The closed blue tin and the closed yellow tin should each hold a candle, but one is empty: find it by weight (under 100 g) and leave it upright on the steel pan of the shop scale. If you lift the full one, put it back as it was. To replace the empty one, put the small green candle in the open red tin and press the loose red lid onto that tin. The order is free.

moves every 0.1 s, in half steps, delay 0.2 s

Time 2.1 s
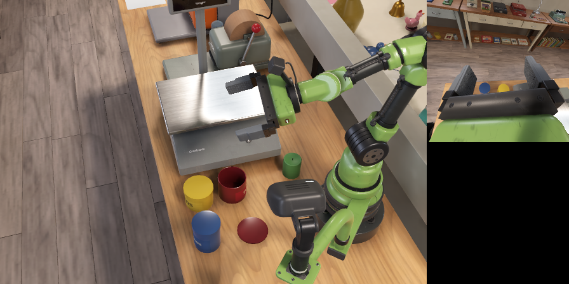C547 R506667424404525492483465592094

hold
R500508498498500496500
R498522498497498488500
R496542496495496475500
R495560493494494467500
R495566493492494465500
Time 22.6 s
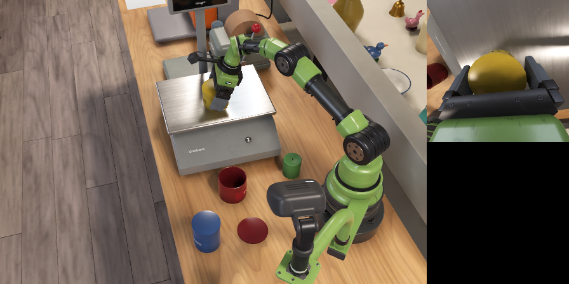C547 R496741517463593497491500600094

R520450500
R541428497500500504500
R559422493499498508500
R573438478497494512500
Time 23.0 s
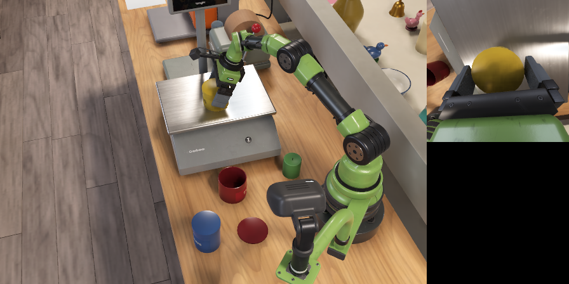C547 R498736517463593497491500600094

R581462465494492513500
R582488449492490515500
R584504439492488517500
R584516431490488519500
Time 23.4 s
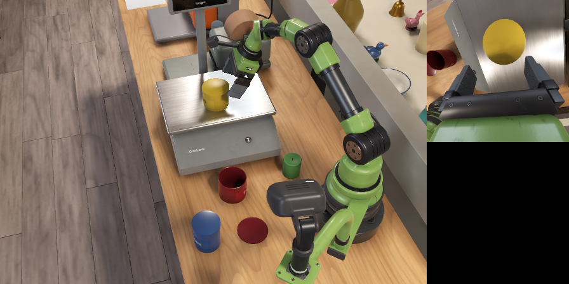C547 R510727514457590494488501599094

R587524426490488521500
R592532418491488523500
R595538412493488523500
R595542410495488524500
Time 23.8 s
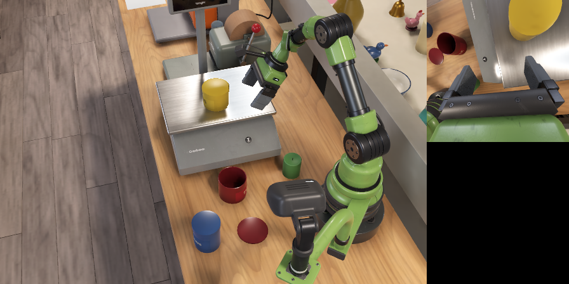C547 R522728504448585487482504598094

R591546408495490524500
R589550408497492524500
R583556409497494524500
R566560415499494522500
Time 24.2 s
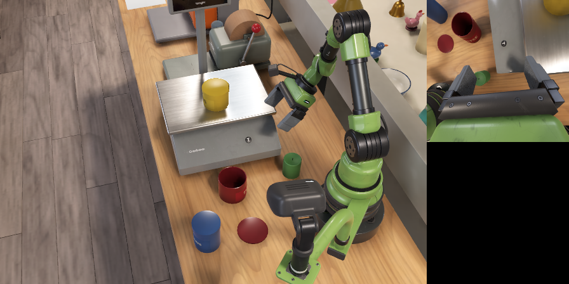C547 R539736488437575481475504597094

R547562423500496520500
R525556442500496514500
R508544463
R500528482
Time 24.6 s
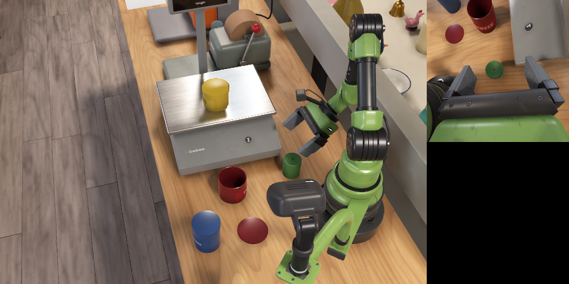C547 R550746474428566479472500596094

R499514492500500500500
hold
hold
hold
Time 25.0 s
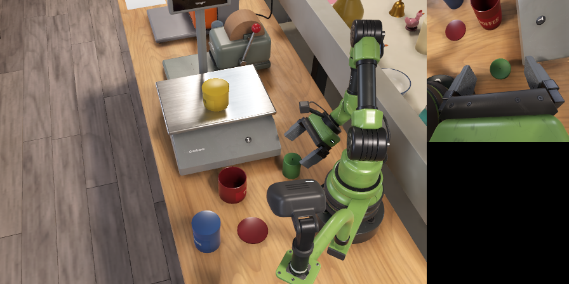C547 R550750471427564479472499596094

hold
R490516499498500500478
R480530496
R476538495
R478534495
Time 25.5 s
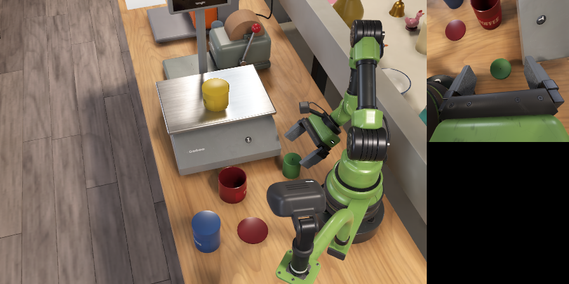C547 R550751471427564479472500596084

R488522497
R494510497
hold
hold
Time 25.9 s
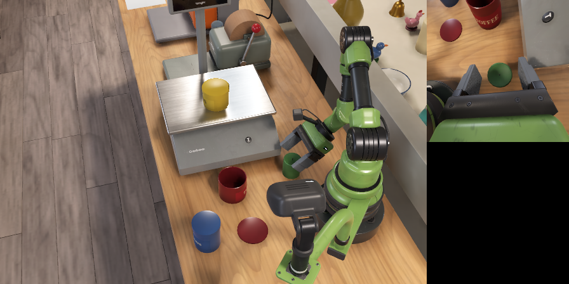C547 R546756470427564478472500596072

hold
R500500500500500500460
R500500500500500500460
R500500500500500500460
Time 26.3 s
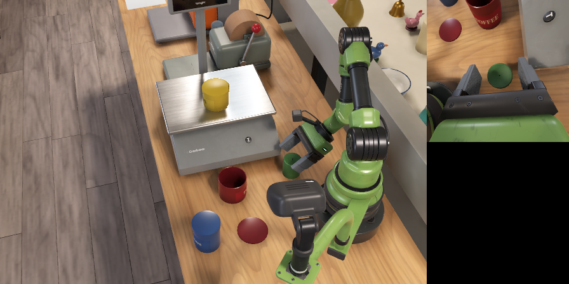C547 R546757470427564478472500596072

R500500500500500500490
R500492500500500500490
R500478500500500500490
R500474500
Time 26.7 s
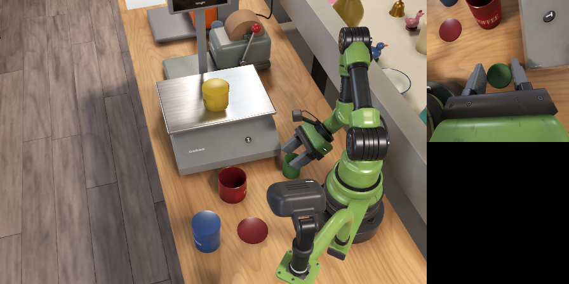C547 R546757470427564478472500596049

R500480500
R500490500
hold
hold
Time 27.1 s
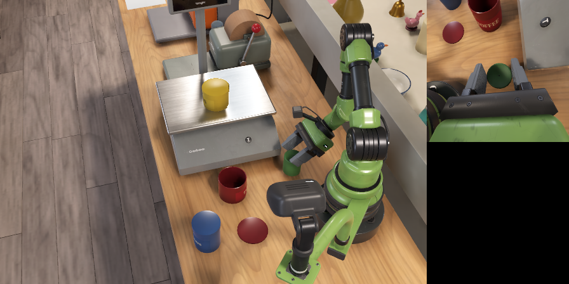C547 R546753470427564478472500596048

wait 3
R490478499500496500500
R476454495500494500500
R447434486500488500500
R418428476500486500500
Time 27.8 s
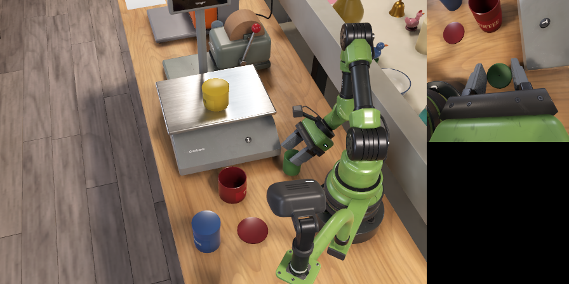C547 R546752470427564478471500596048

R397432466500486502500
R386438457500490502500
R381446450
R379456446500500502500
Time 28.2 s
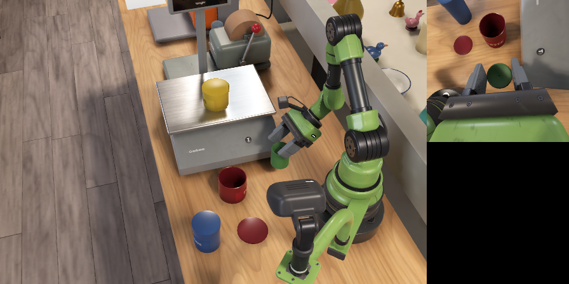C547 R537743468429565473465501594048

R383472446500504502500
R395488450
R422508461500504502500
R450522476
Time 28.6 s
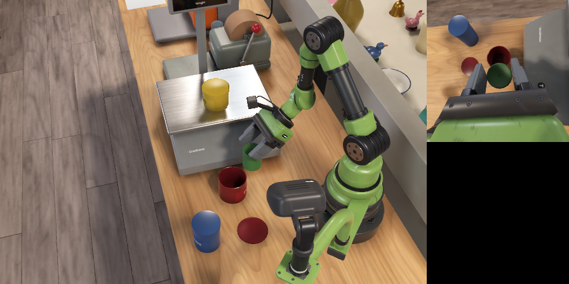C547 R517735460430565471463500593048

R477522489500502502500
R490514497
hold
hold
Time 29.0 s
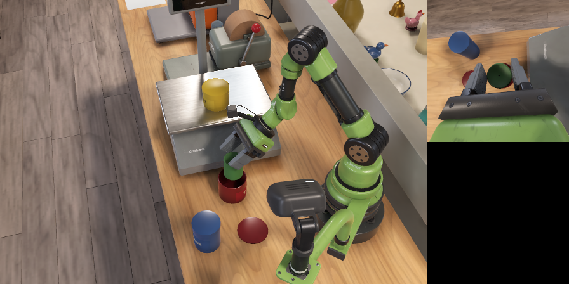C547 R504736453429565473464500593048

hold
R500524500
R500548500
R500566500
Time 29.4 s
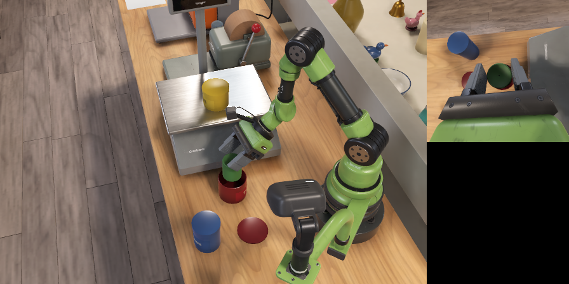C547 R504737453428564473465500594048

R502568500
R502558500
R502544500
R502526500
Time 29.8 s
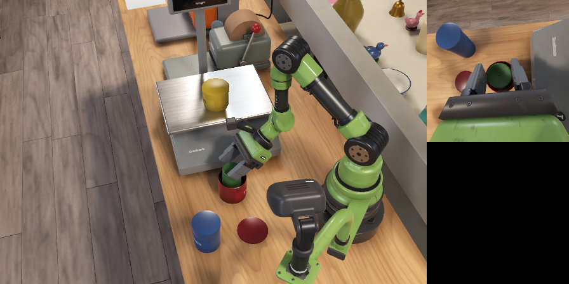C547 R504747453428564473465500594048

hold
R500504500
hold
hold
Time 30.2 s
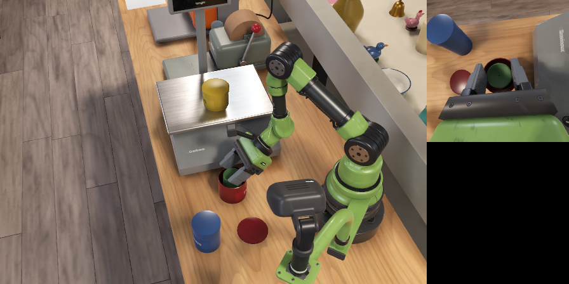C547 R504752453428564473465500594048

hold
R500500500500500500540
R500500500500502500540
R500500500500502500535
hold
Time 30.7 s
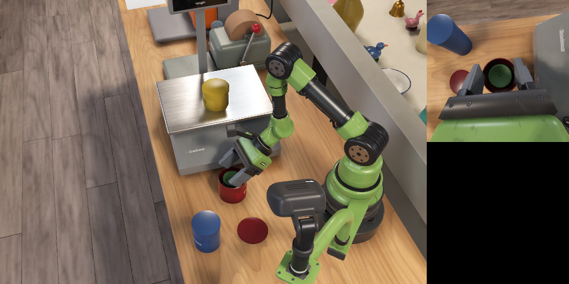C547 R504752453428564473465500594069

hold
hold
R503490494500496500500
R504472482500492500500
R509464459500484502500
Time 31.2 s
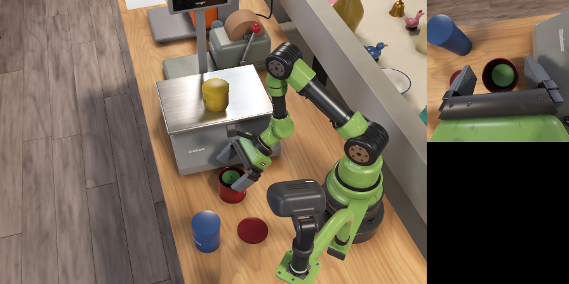C547 R504752453428564474465500594094

R512468431502472504500
R519486406502464504500
R527508392500458504500
R533532391498460502500
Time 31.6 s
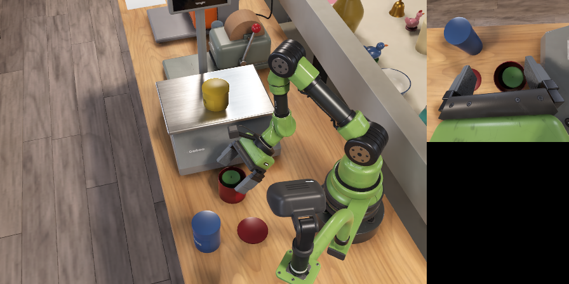C547 R505747448430564468458499591094

R538558400496466500500
R540574418496476498500
R541580438498488496500
R535574460502498496500
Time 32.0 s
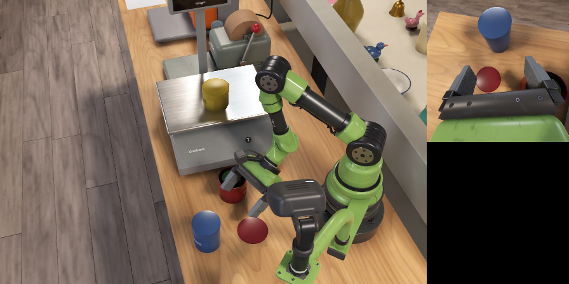C547 R510752428439563452438499578094

R525560477502502496500
R515540490
R506522497
hold
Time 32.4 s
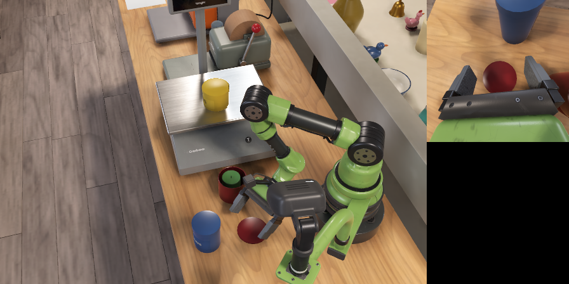C547 R516764421441564451436500577094

hold
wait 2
R500504500
R500510500
R500514500
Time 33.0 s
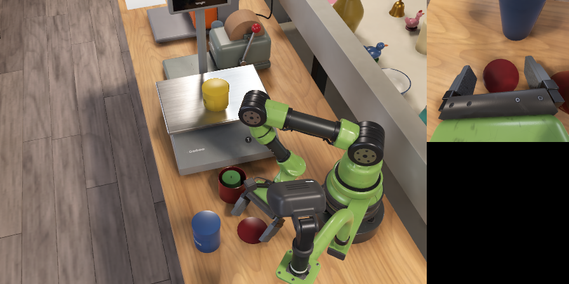C547 R516766421441564451436500577094

R500514500
R500514500
R500514500
R500514500
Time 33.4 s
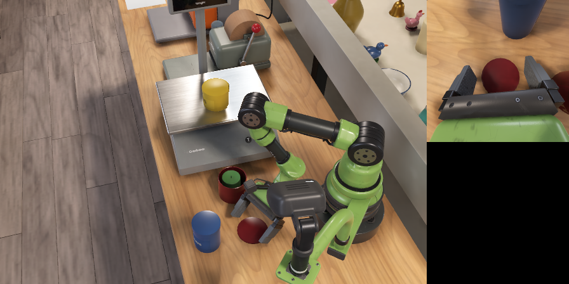C547 R516768421441564451436500577094

R502512500
R500500500
hold
hold
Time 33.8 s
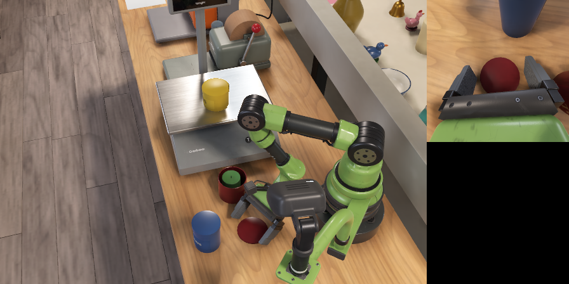C547 R516769421441564451436500577094

hold
hold
hold
R500500500500500500460
R502500500500500500460
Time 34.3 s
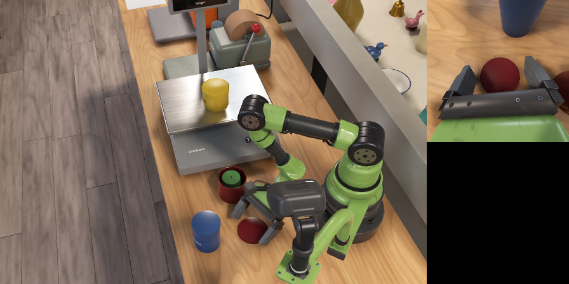C547 R516769421441564451436500577094

R502500500500500500460
R500500500500502500490
R500496500500500500490
R500484500500500500490
